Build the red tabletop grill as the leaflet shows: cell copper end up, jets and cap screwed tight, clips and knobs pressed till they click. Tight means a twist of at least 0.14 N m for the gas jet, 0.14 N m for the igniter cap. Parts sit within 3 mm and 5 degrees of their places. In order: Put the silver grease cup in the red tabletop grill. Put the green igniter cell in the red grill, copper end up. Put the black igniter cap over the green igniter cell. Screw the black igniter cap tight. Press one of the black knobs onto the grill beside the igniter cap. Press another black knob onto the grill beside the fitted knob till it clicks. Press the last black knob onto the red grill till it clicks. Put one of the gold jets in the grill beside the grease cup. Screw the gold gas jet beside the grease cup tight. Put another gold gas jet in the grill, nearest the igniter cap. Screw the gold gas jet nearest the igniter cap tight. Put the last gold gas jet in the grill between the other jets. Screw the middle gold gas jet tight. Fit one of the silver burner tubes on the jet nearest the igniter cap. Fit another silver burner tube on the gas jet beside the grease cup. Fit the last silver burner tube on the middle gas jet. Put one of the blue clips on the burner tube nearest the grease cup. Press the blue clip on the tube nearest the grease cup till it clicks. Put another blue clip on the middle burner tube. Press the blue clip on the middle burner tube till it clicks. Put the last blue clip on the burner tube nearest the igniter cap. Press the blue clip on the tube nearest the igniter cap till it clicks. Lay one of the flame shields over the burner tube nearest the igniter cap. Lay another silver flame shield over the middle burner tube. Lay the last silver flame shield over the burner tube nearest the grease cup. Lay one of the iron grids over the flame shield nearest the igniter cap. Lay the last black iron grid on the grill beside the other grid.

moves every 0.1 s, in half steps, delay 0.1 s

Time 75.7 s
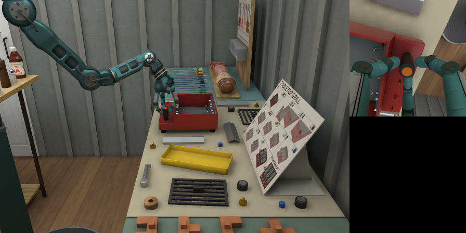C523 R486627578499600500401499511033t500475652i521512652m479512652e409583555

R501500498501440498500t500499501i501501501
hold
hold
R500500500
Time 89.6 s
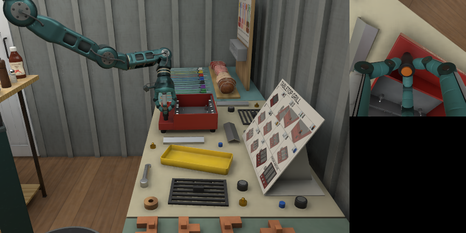C523 R487627578500600501512499599021t500478651i515509651m485508650e430556568

R498498493
hold
hold
hold
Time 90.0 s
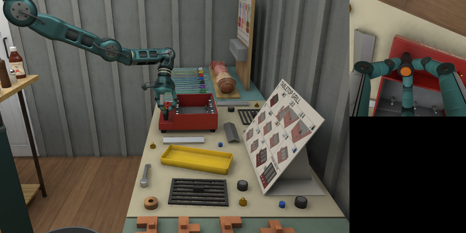C523 R487627578501600500521500598020t500478651i514508650m485508650e431555568

Rt500514494i484490491m516490491
Rt500499500i499500500m501500500
Ri501500500m499500500
Rt500499500i501501500m499500500
Rt500499500m500500499
hold
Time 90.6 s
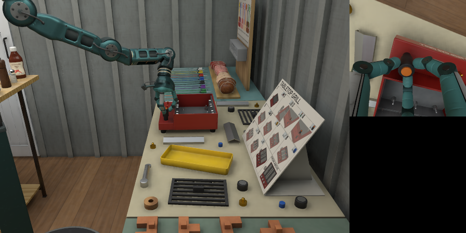C523 R486627578501600500522500597026t500477651i517510651m482510652e431555568

R499500498499496502500t500500499i499499499
R499498498499488502500t500502500m502499499
R501494498500480500500t500502500m503498499
R501488498502472501500i498499498m503498498
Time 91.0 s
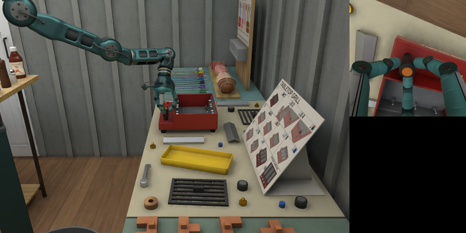C523 R486627577500600500518500598027t500477651i518510652m481511651e430557568

R498480499502466501500i497498498m504498498
R498474499500464500500
R498472499500466500500i496498498
R498476499500470500500i501501500m499500500
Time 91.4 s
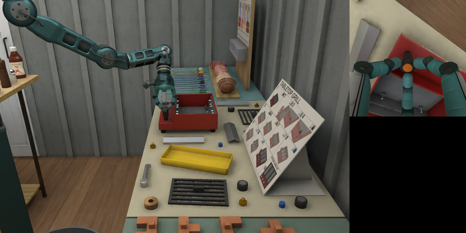C523 R486623577500600500494500600023t500478651i516509650m484509650e425564566

R502476499501474498500t500498501i505503502m495503502
R505472497501480496500t500497501i506504502m494504502
R501472480500482494500t500497501i505503502m495503502
R487482455500480492500t500498501m497502501
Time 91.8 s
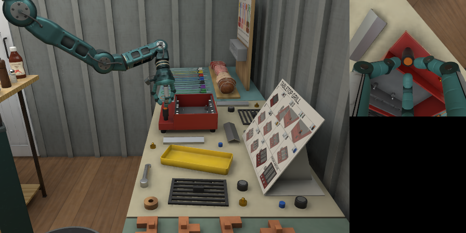C523 R487618577501600501478499598029t500477652i519511651m481511651e423567565

R469492430502480492500
R448502407502484494500
R434508399499488496500
R430510405499492498500
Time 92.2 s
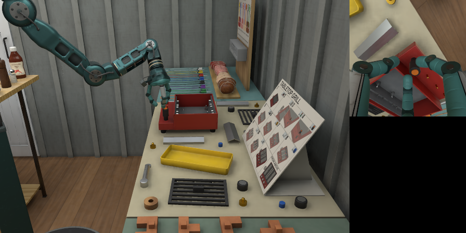C523 R481615564506600502465500594034t500475652i522513652m478513652e413579556

R435506418499496498500
R444504433
R461504454500498500500
R481502478
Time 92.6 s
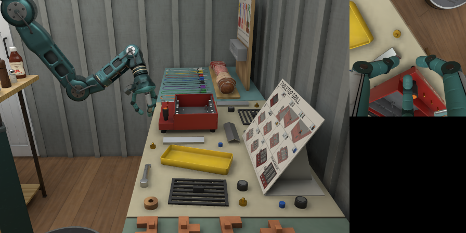C523 R467617546508600502462501592034t500474653i522513652m478513652e399590546

hold
hold
hold
hold
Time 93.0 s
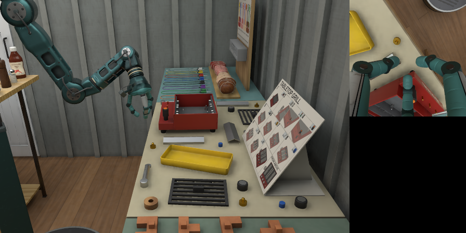C523 R465617543508600502461501592034t500474653i522513652m478513652e397591545

B500500499
B499500492
B496500479
R501500498 B494500463
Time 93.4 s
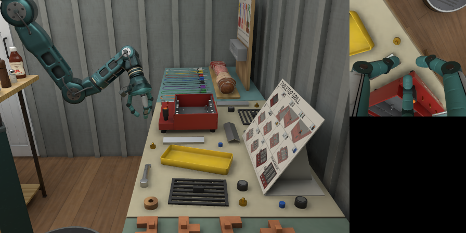C523 R465617542508600502461501592034t500474653i522513652m478513652e397591544

B492500450
R499498496500502500500 B490501439
R499500496 B488501430
B487501425
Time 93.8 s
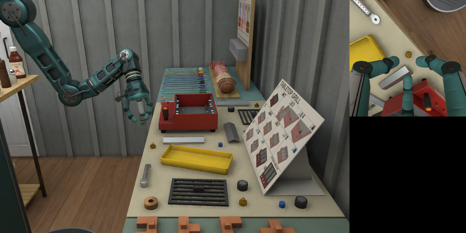C523 R464617525508600501475501597034t500475653i522513652m478513652e397591536

B487501424
B488501426
B489501432
B490501441
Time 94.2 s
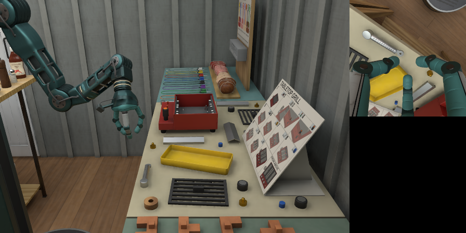C523 R456617496508600499497501600034t500474653i522513652m478513652e393591522

B492500452
B494500465
R503500503 B497500480
R503500503 B500500493
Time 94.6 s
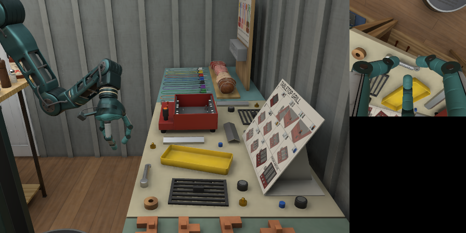C523 R447617478508600498512501599034t500474653i522513652m478513652e389591513

R503500503 B507500499
B515500499
B524500496
B532500494
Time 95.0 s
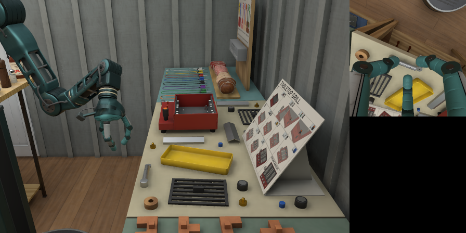C523 R449617478508600498513501599034t500474653i522513652m478513652e392591513

B541500493
B548500492
B554500491
B560499490
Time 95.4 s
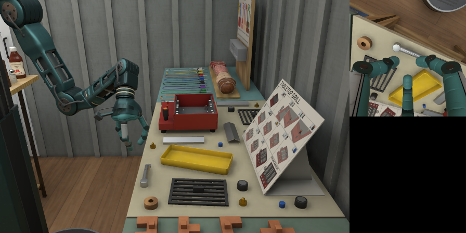C523 R467617477508600498515501599034t500474653i522513652m478513652e413591514

B565499489
B568499489
B571499490
B573499489
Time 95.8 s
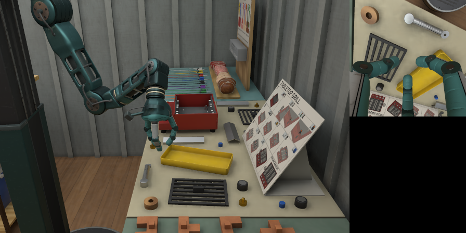C523 R490617475508600497517501598034t500474653i522513652m478513652e434591513

B574499489
B573499489
R500500500500498500500 B571499489
B569499490
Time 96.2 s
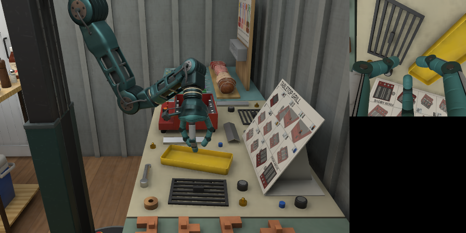C523 R522617472507600497521501598034t500474653i522513652m478513652e471591511

B565500490
B561500491
B555500491
B548500491
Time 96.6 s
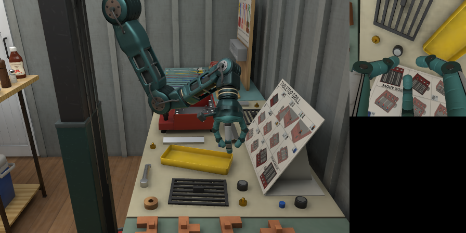C523 R548617468507600497523501597034t500474653i522513652m478513652e496591510

B542500493
B534500494
B526500495
B517500497
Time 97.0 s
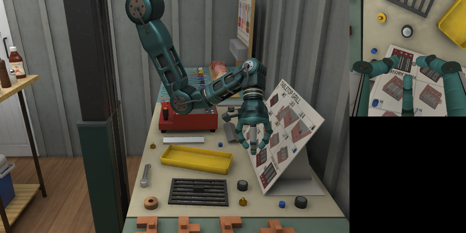C523 R562617466507600497525501597034t500474653i522513652m478513652e509591508

B508500498
hold
hold
hold
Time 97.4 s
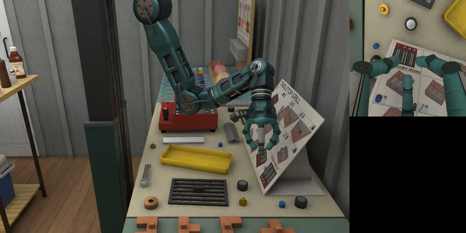C523 R566617465507600497525501597034t500474653i522513652m478513652e513591508

hold
hold
R508496468502498499500t500496500i504502500m496502500
R514488436504496498500t500491500i508504500m492504500
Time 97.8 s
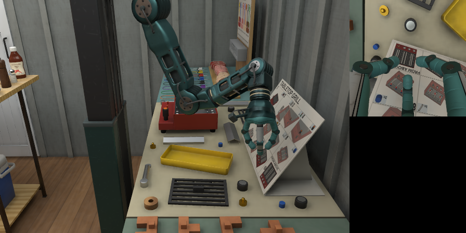C523 R566617465507600497525501597034t500474653i522513652m478513652e513591508

R522482406506492498500t500492500
R529484393505490496500
R548490391505488496500
R567498405505486496500
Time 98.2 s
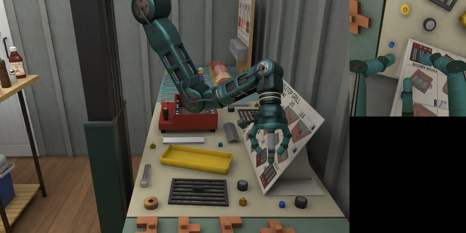C523 R570614448509600501520497598051t500466653i529517652m471517652e519585497

R588514431506482493500
R596534460505480491500
R578560496505482491500
R553578523508486492500
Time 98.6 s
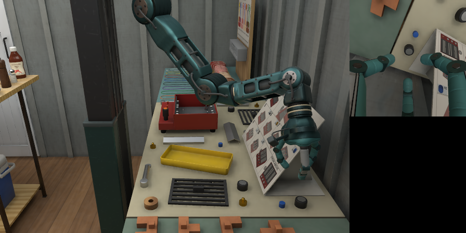C523 R587617432512599507508492599052t500466653i529517652m470517652e530573485

R524582531508494494500
R507574527505498496500
R499560518503500497500
R498544510
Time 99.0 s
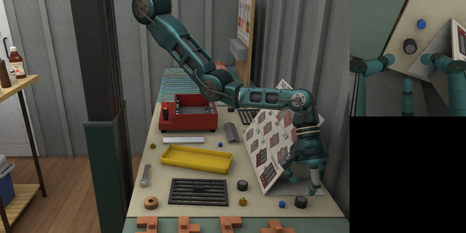C523 R593633437514598514502486599052t500466653i529517652m470517652e532571485

R499524503
hold
hold
hold
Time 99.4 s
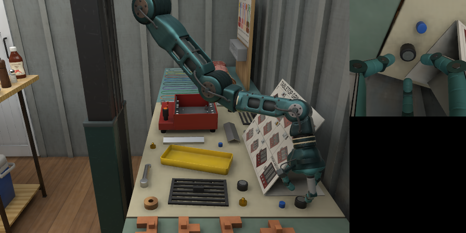C523 R593639438515598514502485599052t500466653i529517652m470517652e532572486

R497520503500498500500
R495542504
R494546502
R499534498
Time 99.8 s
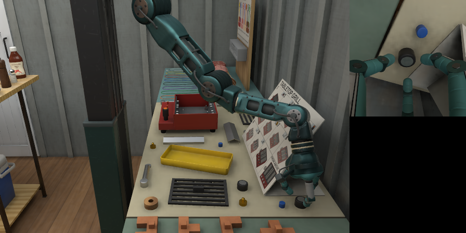C523 R592645439515598515501485599052t500466653i529517652m470517652e532572486

R499522498
R500514500
R499508503
hold
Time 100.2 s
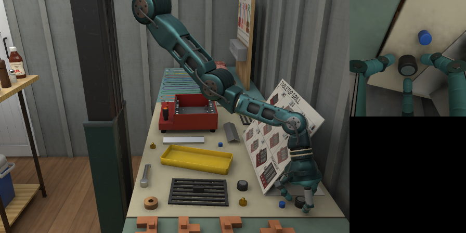C523 R592649438515598514501485599052t500466652i529517652m470517652e533570485

hold
hold
Rt500503500i498499500m502499500
Rt500508500i493496500m507496500
R500502500t500512500i490494500m510494500
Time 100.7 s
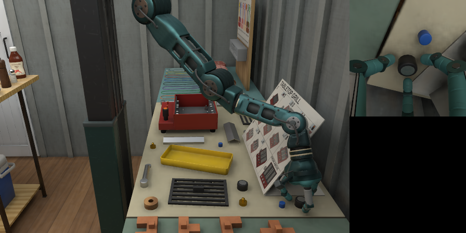C523 R592649439515598514501486599050t500467652i529517652m471517652e533570485

R500502500t500505500i496498500m504498500
Rt500508497i490494496m510494496
Rt500517493i479488489m521488489
Rt500526486i469482479m532482479
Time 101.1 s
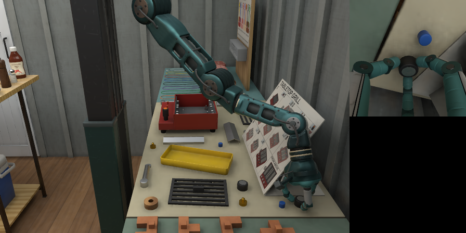C523 R592649439515598514501485599031t500477651i520512651m479512651e533570485

Rt500527485i468481477m533481477
R500494500i468482478
R502476499m532481478
R502452499
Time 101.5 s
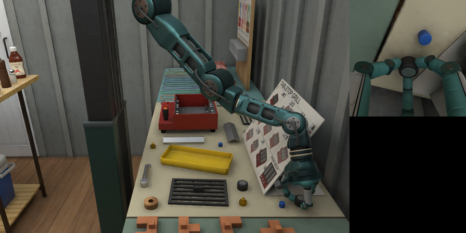C523 R592648439515598514501485599029t500478651i520511651m480512651e533570485

R502426495
R504406488497500499500
R507390480497504497500
R508380477496506495500
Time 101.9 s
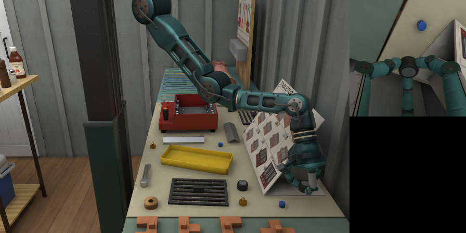C523 R593632437516598513501487599029t500479651i520511651m480512651e531573486

R510374478496510491500
R512374486497514488500
R511374500501516487500
R510376513503514486500
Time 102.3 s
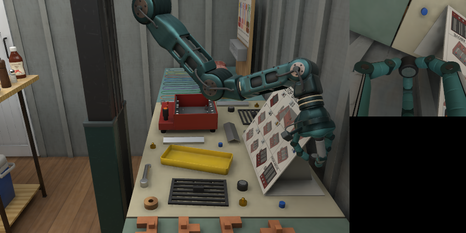C523 R595606433524597508509489599029t500479651i520511651m480512651e533570484

R508382525504510488500
R508392534502506490500
R506408536504502494500
R506428536503498497500
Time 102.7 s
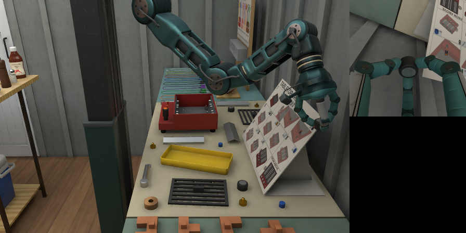C523 R597582439533594508515487598029t500479651i520511651m480512651e537565482

R503460523
R501486508502500499500t500523487i471483481m530483480
Rt500517492i477487488m523486487
Ri477487488
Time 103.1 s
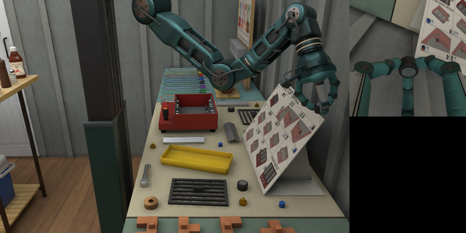C523 R598574443534593509514485598029t500478651i520511651m480512651e540562482

hold
Ri477487487
B498500501
B491500505
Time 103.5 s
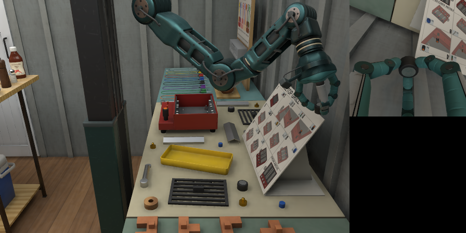C523 R598575442534593510514485598029t500478651i520512651m480512651e540561482

B480500512
Ri478488488m523487488 B469499520
R490494502 B460499526
R491494504 B452499530
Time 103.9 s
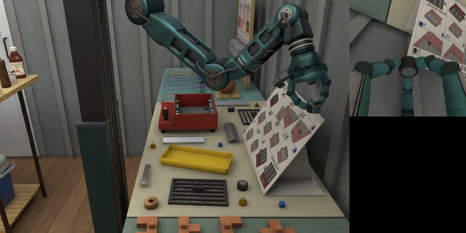C523 R593575448534594511510485598029t500478651i520512651m480512651e534561485

B444498534
B438498540
R500500500 B433497542
Rt500516493i479488489m522487488 B431497543
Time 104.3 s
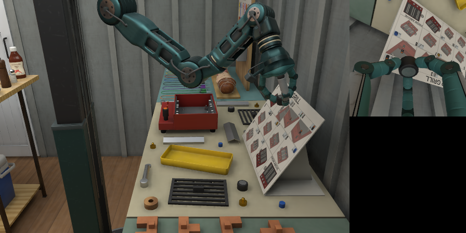C523 R575575463532593514500485599029t500478651i520512651m480512651e515561493

R496498501 B429497544
B430497542
Ri479489489m521487488 B432497542
Ri479489489 B436498539
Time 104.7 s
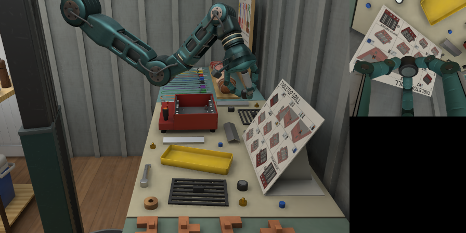C523 R552574478531593518487485598029t500478651i520512651m480512651e489562500

Ri480489489 B442498535
Ri480489489 B449498532
B457499528
B466499520
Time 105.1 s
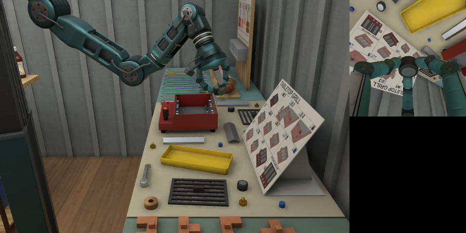C523 R531574488529593522476485596029t500478651i520512651m480512651e462562503

B476499514
R506502498 B486499508
hold
hold
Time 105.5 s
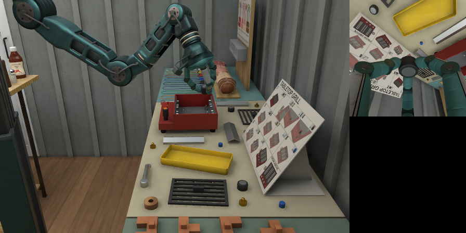C523 R525574490528593523473485595029t500478651i520512651m480512651e456561503

hold
hold
hold
hold
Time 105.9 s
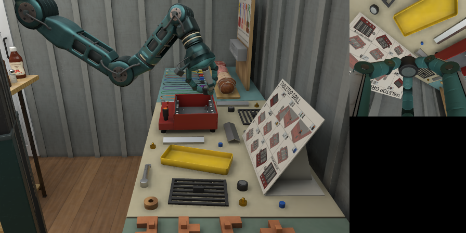C523 R526575490528593522473485595029t500478651i520512651m480512651e456561503

hold
hold
hold
R497514528500496500500 B500500500
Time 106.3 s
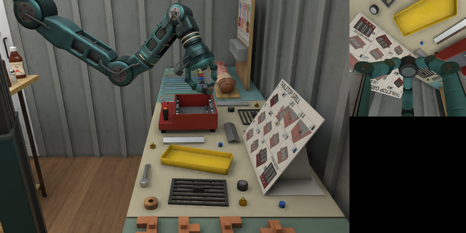C523 R525574490528593523473485595029t500478651i520512651m480512651e456561503

R493530558498494500500
R486542586498492502500
R482546600498490502500
R478548608498490502500
